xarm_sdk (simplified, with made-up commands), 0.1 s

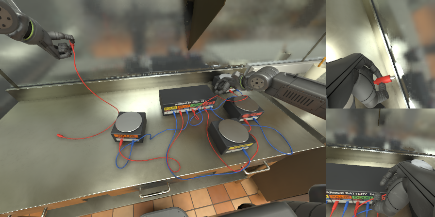R 561 -357 210, 20 50 -84, 94 -34 2, 9, tips 14 24 91, 15 55 92, 5 37 63, -8 34 55, -18 33 49. L 651 220 429, 65 -71 -27, -33 -58 74, 3, tips 13 -28 90, 15 -48 91, 5 -38 53, -9 -36 47, -18 -35 43. Base. Head -10 45. Camera 134 -15 566, 69 -12 -71, -17 -98 0
right.set_servo_cartesian([561.4, -356.8, 210.3, 178.5, -32.9, 71.1])
right.set_gripper_position(93)
right.move_thumb(14.4, 24.3, 90.6)
right.move_index(14.5, 54.6, 91.7)
right.move_middle(5.5, 36.8, 62.6)
right.move_ring(-8.3, 34.1, 55.3)
right.move_little(-18.4, 33.4, 49.3)
left.set_servo_cartesian([650.9, 219.6, 428.8, 109.9, -37.7, 30.2])
left.set_gripper_position(28)
left.move_thumb(13.4, -27.8, 90.4)
left.move_index(15.4, -48.1, 91.5)
left.move_middle(5.2, -38.0, 52.7)
left.move_ring(-8.8, -35.7, 47.0)
left.move_little(-18.3, -35.4, 42.9)
base.move(0.0, 0.0, 0.0)
head.move(-10.0, 44.9)

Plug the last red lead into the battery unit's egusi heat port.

right.set_servo_cartesian([561.2, -356.7, 210.4, 178.5, -32.8, 71.1])
right.move_thumb(14.5, 24.0, 90.0)
right.move_index(14.2, 54.3, 91.6)
right.move_middle(5.5, 36.9, 62.8)
right.move_ring(-8.3, 34.1, 55.4)
right.move_little(-18.3, 33.6, 48.8)
left.set_servo_cartesian([655.9, 192.3, 394.3, 113.0, -32.0, 25.9])
left.set_gripper_position(0)
left.move_thumb(14.5, -36.6, 86.4)
left.move_index(16.8, -39.2, 86.7)
left.move_middle(5.2, -37.7, 52.9)
left.move_ring(-8.5, -35.5, 47.0)
left.move_little(-17.8, -34.9, 42.9)
base.move(0.1, 0.2, 0.0)
